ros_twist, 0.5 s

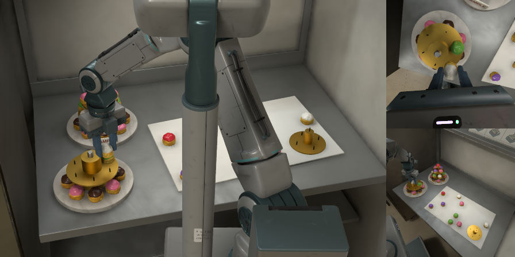R 406 384 140, 0 0 -100, 64 -77 0, 33. Camera -719 163 1068, 79 0 -61, 0 -100 1

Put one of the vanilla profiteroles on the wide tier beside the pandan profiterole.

twist: {linear: {x: -0.006, y: -0.007, z: -0.060}, angular: {x: 0.00, y: 0.00, z: 0.00}}
gripper: {position: 0.029}
